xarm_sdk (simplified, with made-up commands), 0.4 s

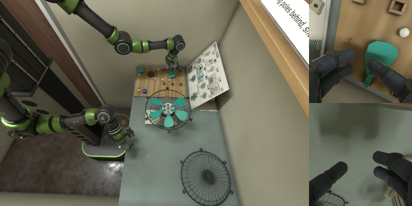R 375 -239 107, 34 7 -94, -21 98 -1, 34, tips 0 -26 146, 12 25 146, -12 25 147. L 648 322 85, 33 4 -94, -93 -17 -34, 16, tips 0 17 145, 12 -16 146, -12 -16 147. Base. Camera 508 -451 877, -1 51 -86, 100 3 0
right.set_servo_cartesian([374.5, -239.2, 107.3, -179.7, 20.0, -168.0])
right.set_gripper_position(229)
right.move_thumb(0.0, -26.3, 145.5)
right.move_index(11.5, 24.7, 146.5)
right.move_middle(-11.5, 25.0, 146.8)
left.set_servo_cartesian([648.1, 321.8, 85.2, -160.4, -1.3, -80.0])
left.set_gripper_position(110)
left.move_thumb(0.0, 17.3, 145.2)
left.move_index(11.5, -16.1, 146.3)
left.move_middle(-11.5, -16.2, 146.8)
base.move(0.0, 0.0, 0.0)

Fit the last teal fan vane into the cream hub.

right.set_servo_cartesian([374.4, -239.3, 107.3, -179.7, 20.0, -168.1])
right.set_gripper_position(230)
right.move_thumb(0.0, -26.5, 145.5)
left.set_servo_cartesian([632.4, 377.4, 82.7, -163.6, 4.2, -92.5])
left.set_gripper_position(111)
left.move_thumb(0.0, 17.4, 145.1)
left.move_index(11.5, -15.8, 146.2)
left.move_middle(-11.5, -16.3, 146.7)
base.move(0.0, -0.1, 0.0)
